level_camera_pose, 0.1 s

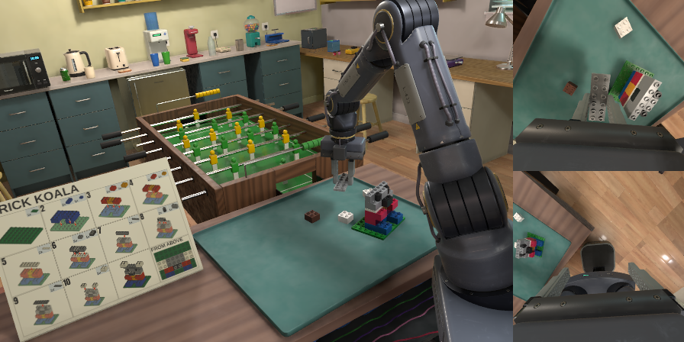R 643 263 868, 0 100 0, 96 0 -28, 110. L 190 512 1022, 0 100 1, 91 0 -41, 31. Base. Camera 642, -4 41 91, 100 10 0
R661566467500600500596500472110 L548628505500600501591500459031 B500500500

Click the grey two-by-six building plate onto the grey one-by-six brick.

L556625501500600500584500445000
